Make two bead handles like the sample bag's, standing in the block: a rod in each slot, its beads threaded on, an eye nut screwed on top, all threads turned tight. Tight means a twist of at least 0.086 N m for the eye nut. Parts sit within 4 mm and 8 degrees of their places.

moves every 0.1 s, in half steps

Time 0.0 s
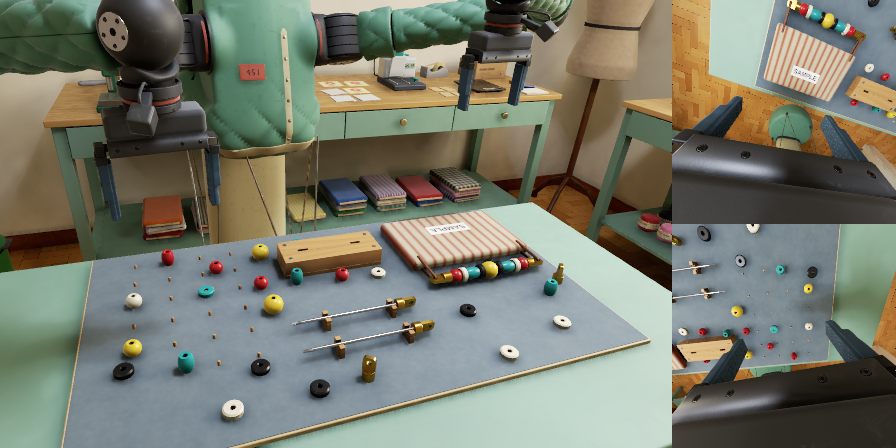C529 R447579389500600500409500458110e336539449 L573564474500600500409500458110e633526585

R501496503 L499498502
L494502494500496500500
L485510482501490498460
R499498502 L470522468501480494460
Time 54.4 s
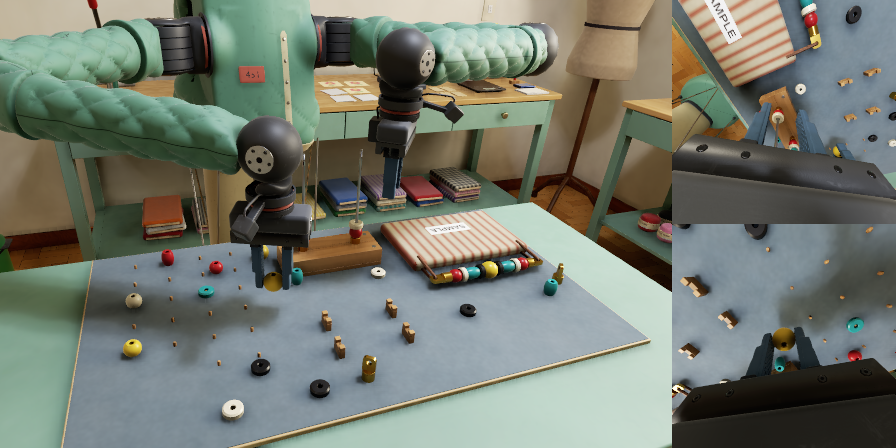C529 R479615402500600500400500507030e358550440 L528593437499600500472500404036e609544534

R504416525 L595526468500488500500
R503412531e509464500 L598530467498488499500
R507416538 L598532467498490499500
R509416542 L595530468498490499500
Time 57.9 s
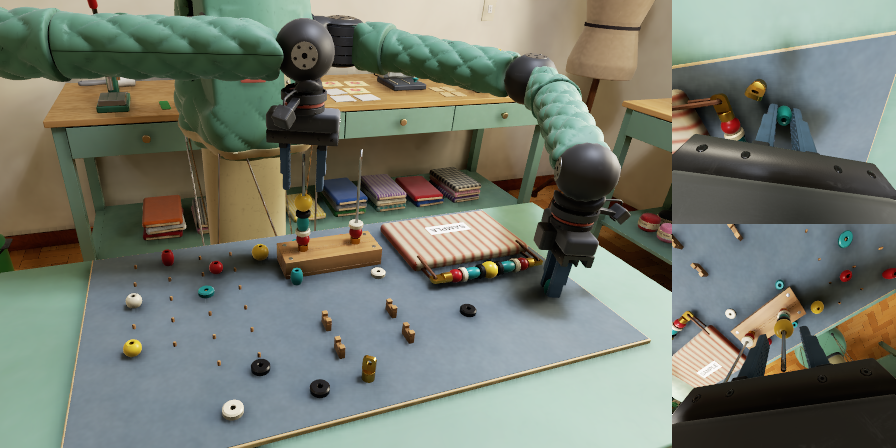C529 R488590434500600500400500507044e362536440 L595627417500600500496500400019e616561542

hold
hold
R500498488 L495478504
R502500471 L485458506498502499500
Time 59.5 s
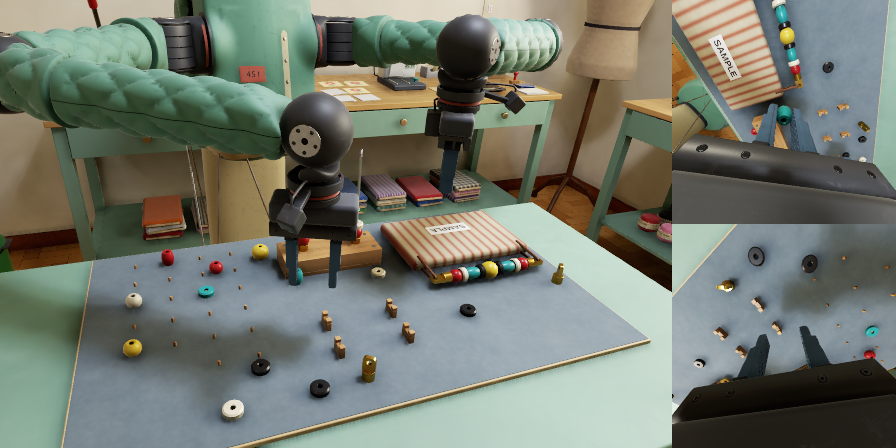C529 R494606385500600501400500507044e378545436 L544585431500600500477500403019e612541538

R509532425 L407440533502510501500e468474467
R508532427 L407444533502510501500e465472465
R509530430 L406448535500510500500
R507524438 L408456534499508502500
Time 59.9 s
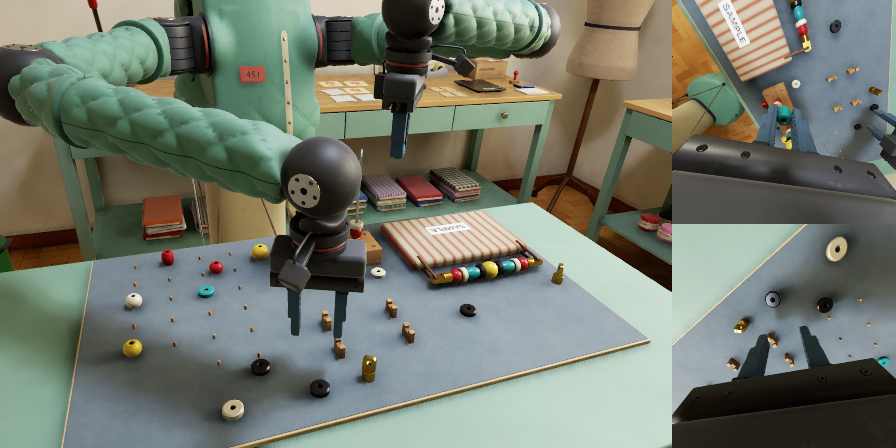C529 R496614369500600501400500507044e387550435 L524573437500600500470500405019e606533533

R508518452 L426468530499506502500
R505510466 L449478522500504500500
R505502482 L471488516
hold
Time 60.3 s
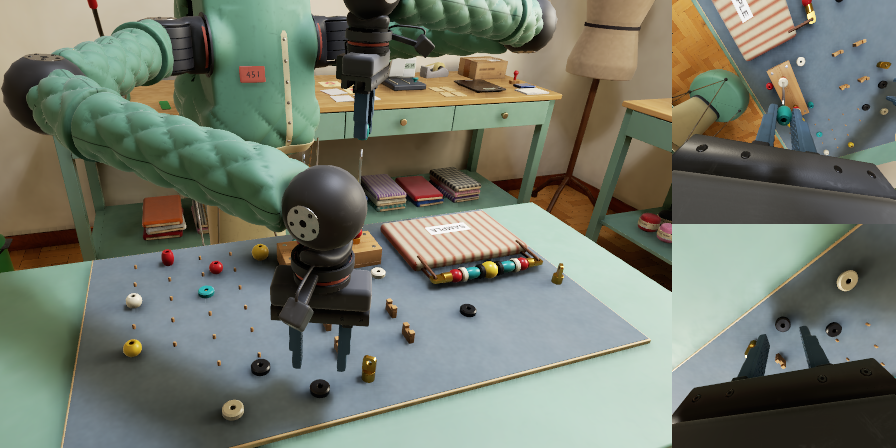C529 R497617361500600500400500507044e393552434 L512569442501600500467500406019e602530529

hold
hold
hold
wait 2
L503498504
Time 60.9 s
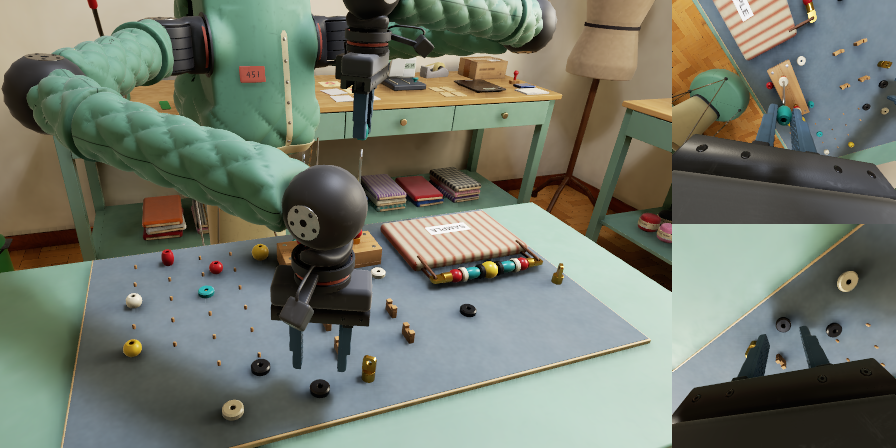C529 R497617361500600500400500507044e393552434 L512569442500600500467500406019e602531529

hold
hold
hold
R501516503 L501508503500502500500
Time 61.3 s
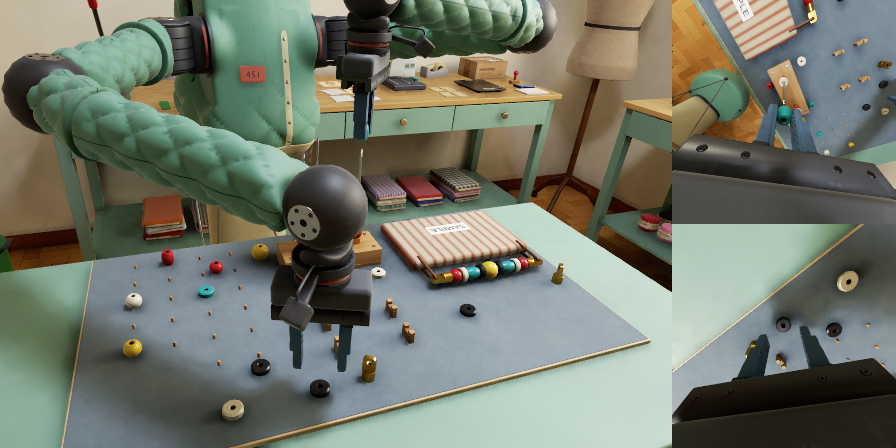C529 R497617361500600500400500507044e393552434 L512569442500600500467500406019e602531529

R503536504 L502522501
R503544504 L502530501
R501536503 L501532503
R499524502 L500548504
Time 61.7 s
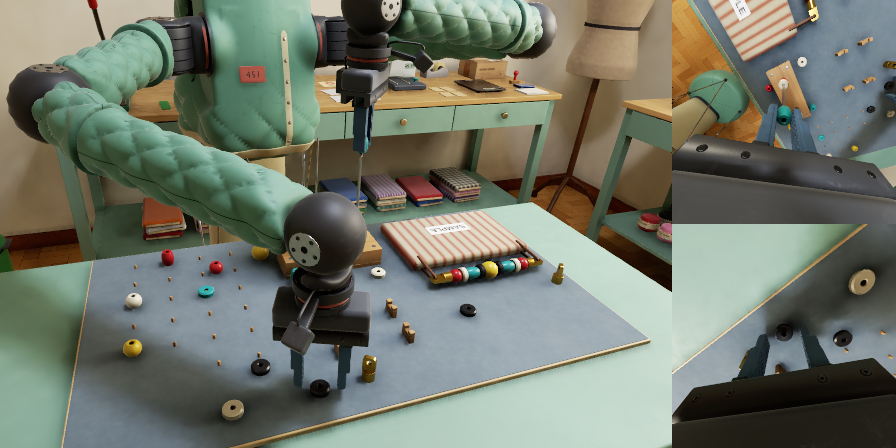C529 R498626361500600500400500507044e394556434 L512575441500600500466500406019e603534529

R501512503500500500478 L500564504
R501506503 L501566503
L504554502500500500515e499536493
L501530503e497518494
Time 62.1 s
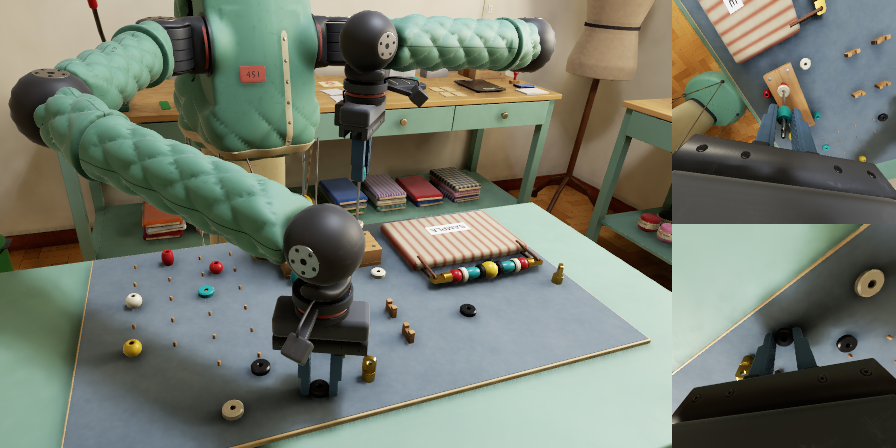C529 R498628361500600500400500507025e394557434 L512589442500600500466500406019e604541528

L501510503
hold
hold
hold
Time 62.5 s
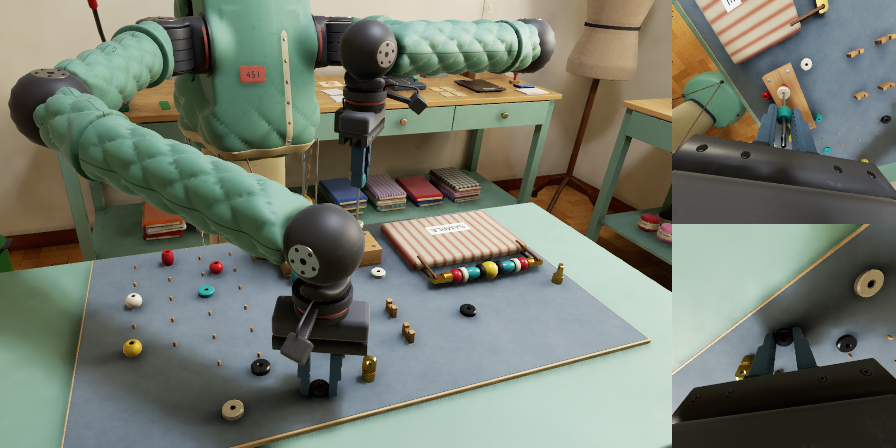C529 R497628361500600500400500507025e394557434 L512590442500600500466500406023e604541529

hold
hold
hold
hold
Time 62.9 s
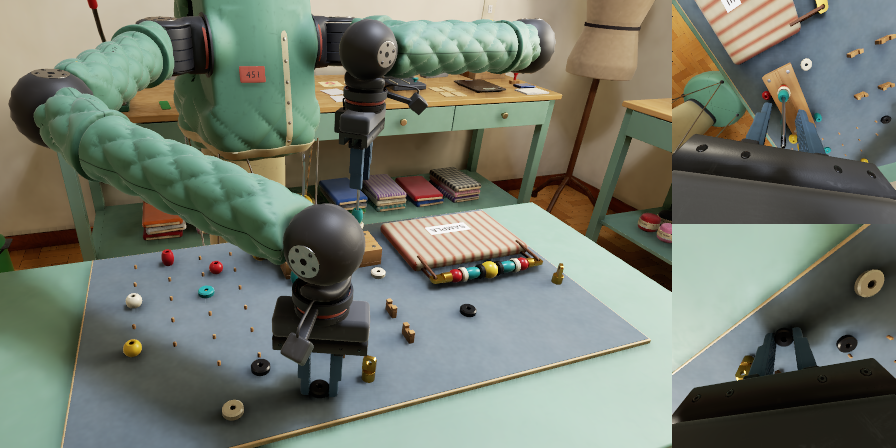C529 R497628361500600500400500507025e394557434 L512590441500600500466500406034e604541529

hold
R502478505 L514498496
R500458512 L527498488499504502500
R496436528500496500500 L541498479499506502500
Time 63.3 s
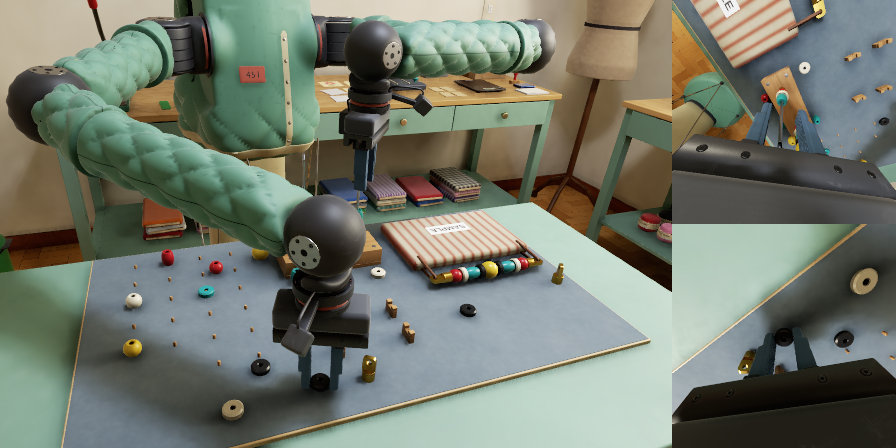C529 R498624361500600500400500507025e393555434 L515590440500600500465500406034e605541529

R495424547500494500500 L551500473500508500508
R491416561500494500500e478464502 L558508466500508500500
R492420573500494500500 L563516457500510500500
R492424578502494501500 L564526453500512500500
